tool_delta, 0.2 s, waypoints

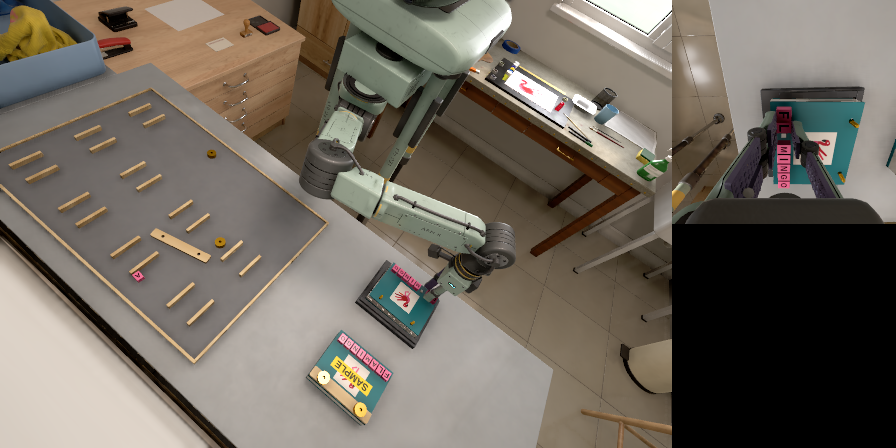R 439 700 319, 0 100 1, -61 0 -79, 18. Base. Camera 1554, 21 80 55, 97 -26 0

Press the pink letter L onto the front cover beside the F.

R500501506500500500482 B500500500
